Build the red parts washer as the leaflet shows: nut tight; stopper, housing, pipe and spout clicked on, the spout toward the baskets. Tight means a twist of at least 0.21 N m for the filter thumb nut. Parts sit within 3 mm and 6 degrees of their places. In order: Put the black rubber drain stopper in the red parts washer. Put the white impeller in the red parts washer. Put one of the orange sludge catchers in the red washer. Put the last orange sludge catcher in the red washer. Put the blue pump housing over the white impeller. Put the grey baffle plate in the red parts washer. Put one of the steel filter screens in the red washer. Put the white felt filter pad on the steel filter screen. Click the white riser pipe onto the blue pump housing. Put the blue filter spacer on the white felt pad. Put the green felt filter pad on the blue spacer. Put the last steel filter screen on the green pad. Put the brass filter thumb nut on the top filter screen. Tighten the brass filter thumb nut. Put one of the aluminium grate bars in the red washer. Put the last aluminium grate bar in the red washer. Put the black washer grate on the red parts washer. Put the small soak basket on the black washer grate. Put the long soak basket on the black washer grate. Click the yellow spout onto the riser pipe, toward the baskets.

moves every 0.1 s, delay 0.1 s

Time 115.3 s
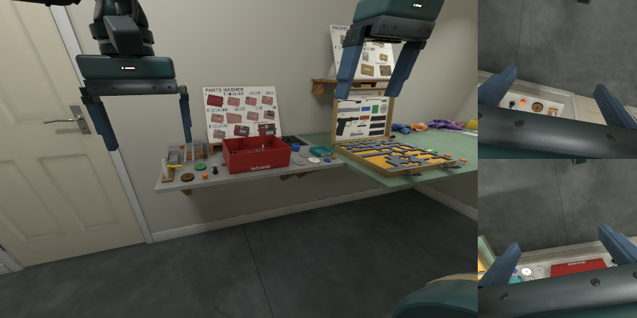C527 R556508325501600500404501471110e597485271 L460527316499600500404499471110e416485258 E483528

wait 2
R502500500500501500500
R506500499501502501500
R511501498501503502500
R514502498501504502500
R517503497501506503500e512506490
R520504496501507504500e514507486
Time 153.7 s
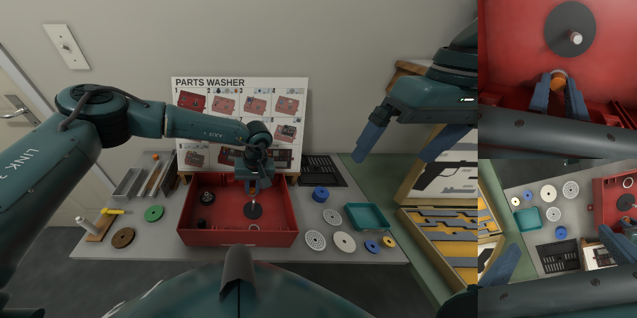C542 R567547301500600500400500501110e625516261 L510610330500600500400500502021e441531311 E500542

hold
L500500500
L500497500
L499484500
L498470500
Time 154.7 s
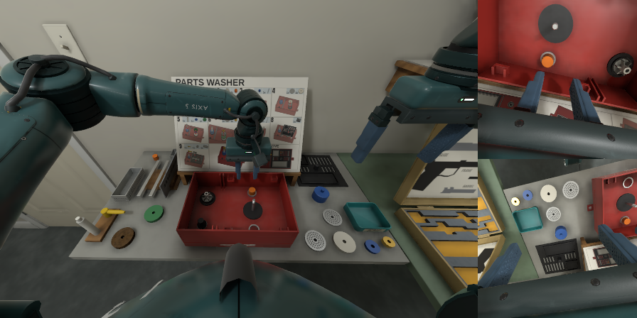C542 R567547301500600500400500501110e625516261 L503589331500600501400500500038e433519309 E500542

L452472507501496501500
L449477509501496501500
L447481511502496501500
L446485514503495501500e462495480
L447489515502495501500e466497480
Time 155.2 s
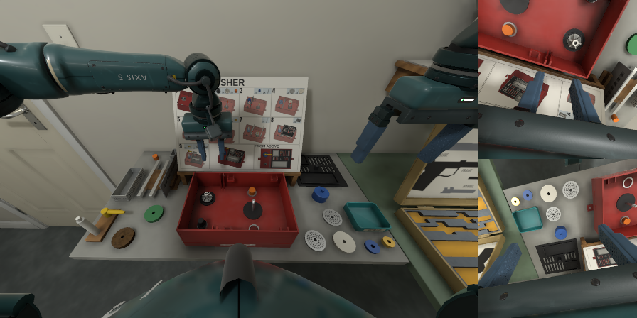C542 R567547301500600500400500501110e625516261 L478575335498600505400499493038e411513301 E500542

L447491517502495501500e469501481
L446494519502495501500e471503481
L446497522503495501500
L447499524503495500500
L449502526502495500500
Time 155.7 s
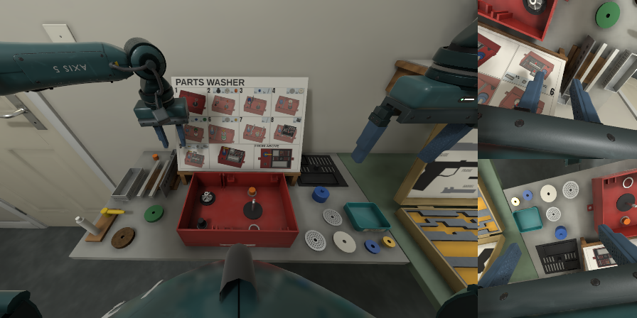C542 R567547301500600500400500501110e625516261 L450571344497600509401498484038e395513291 E500542

L451506527502495501500
L453509530503496501500
L455512532503496501500
L459517535503495500500
L463522537503495500500
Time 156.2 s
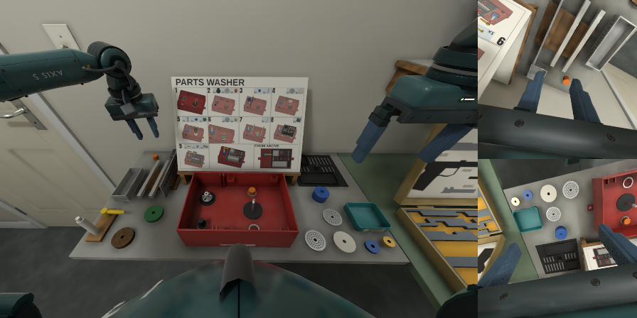C542 R567547301500600500400500501110e625516261 L425574359496599513403499476038e389519288 E500542

L469529538503496500500e513513516
L476534537502497501500
L485541533502497501500
L492547527502498500500
L497545517502498500500
